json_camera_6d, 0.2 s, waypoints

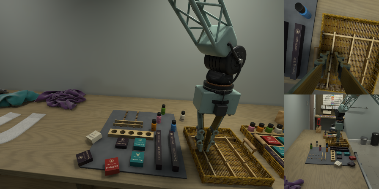R 246 202 566, -2 92 38, 100 3 -3, 13. Base. Camera 442, 2 -92 -39
{"arm": {"position": [0.246, 0.202, 0.566], "rotation": [0.039, -0.382, 0.923, 0.999, 0.034, -0.028], "gripper": 0.013}, "base": [0.000, 0.000, 0.000]}

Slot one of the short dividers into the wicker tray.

{"arm": {"position": [0.243, 0.170, 0.554], "rotation": [0.022, -0.382, 0.924, 1.000, 0.028, -0.012], "gripper": 0.013}, "base": [0.000, 0.000, 0.000]}
